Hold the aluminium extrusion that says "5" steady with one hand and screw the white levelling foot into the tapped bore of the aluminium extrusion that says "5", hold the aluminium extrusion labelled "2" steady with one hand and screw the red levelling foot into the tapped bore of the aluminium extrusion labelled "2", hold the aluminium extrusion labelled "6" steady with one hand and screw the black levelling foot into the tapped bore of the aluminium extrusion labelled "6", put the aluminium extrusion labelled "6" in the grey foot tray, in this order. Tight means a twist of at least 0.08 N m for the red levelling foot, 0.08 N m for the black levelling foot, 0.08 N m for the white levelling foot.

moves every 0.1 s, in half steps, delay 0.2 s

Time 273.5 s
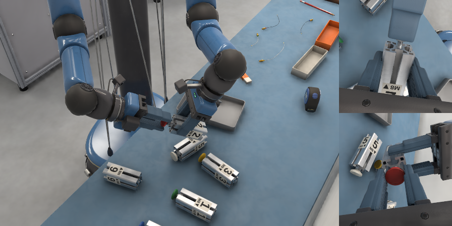C547 R498680411585550514552415490029e426654480 L507687413450586492484500599040e525654495

R501498503600558516500
R501498503600558516500
R501498503600558516500
R501498503603558515500
R501498503600558516500
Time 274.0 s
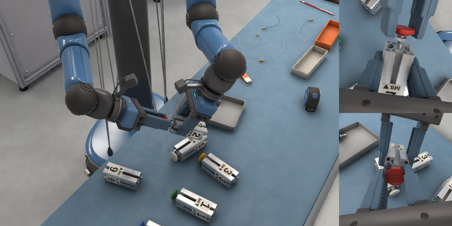C547 R498681411585550514529476407029e426654480 L507687413450586492484500599040e525654495

R501496503600558516500
R502496501600558516500
R502498501594554515500
R502498501558534510500 L499500502500500500500
hold
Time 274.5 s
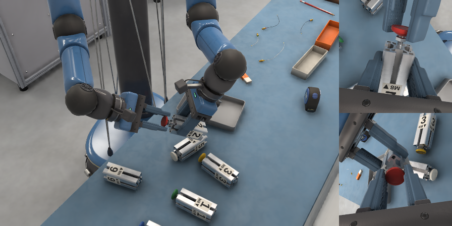C547 R498681411585550514474565429029e426654480 L507687412450586492484500599040e525654494

L499498502
hold
R499498502500500500506
hold
hold
hold
